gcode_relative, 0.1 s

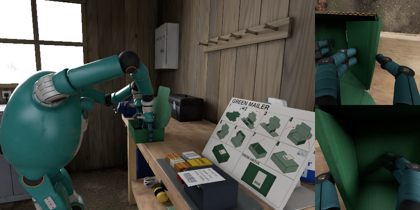R 477 -106 20, 3 -1 -100, 2 100 -1, 73, tips 0 -46 146, 12 44 146, -12 44 147. L 476 92 62, 4 -28 -96, 2 96 -28, 41, tips 0 27 145, 12 -32 147, -12 -31 147. Base. Camera 187 -1156 375, 31 94 -16, 95 -31 1

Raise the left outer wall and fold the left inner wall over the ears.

T1 G91 G1 X0.0 Y0.0 Z0.0 A0.0 B0.0 C0.0 S72.9
T2 G91 G1 X0.2 Y-0.7 Z-2.2 A3.6 B-0.2 C0.0 S34.1
